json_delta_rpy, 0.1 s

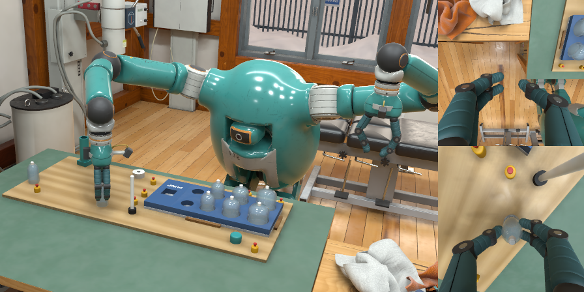R 608 -259 54, 0 -1 -100, 79 61 0, 25, tips 0 -21 145, 12 21 146, -12 21 146. L 372 418 243, 1 0 -100, 0 -100 0, 24, tips 0 21 146, 12 -20 147, -12 -20 147. Base. Camera 1638 483 690, -87 -34 -36, -39 92 6

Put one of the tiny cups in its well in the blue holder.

{"right": {"position": {"x": -1.8, "y": 2.6, "z": 16.8}, "grip": 0.08}, "left": {"grip": 0.20}}
